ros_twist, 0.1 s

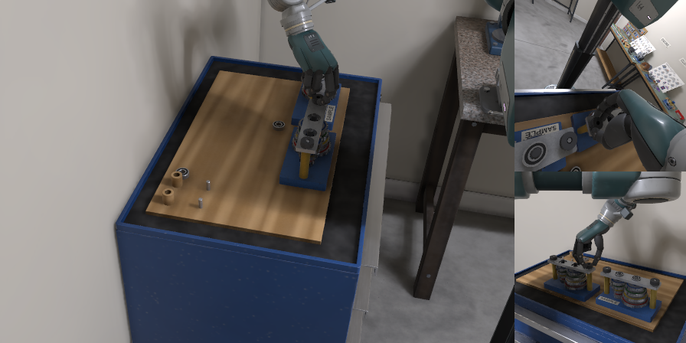R 422 -203 128, -2 1 -100, -74 67 2, 19, tips 14 30 124, 24 64 125, 6 65 124, -10 40 61, -21 40 55. Base. Camera 334 950 831, 14 -77 -62, -98 -21 3

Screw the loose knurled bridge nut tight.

twist: {linear: {x: 0.000, y: 0.000, z: 0.000}, angular: {x: -0.03, y: -0.01, z: -2.07}}
gripper: {position: 0.004}
thumb: {thumb_x: 0.000, thumb_y: 0.000, thumb_z: 0.000}
index: {index_x: 0.000, index_y: 0.000, index_z: 0.000}
middle: {middle_x: 0.000, middle_y: 0.000, middle_z: 0.000}
ring: {ring_x: 0.000, ring_y: 0.000, ring_z: 0.000}
little: {little_x: -0.002, little_y: 0.002, little_z: -0.012}
cmd_vel: {linear: {x: 0.000, y: 0.000}, angular: {z: 0.00}}
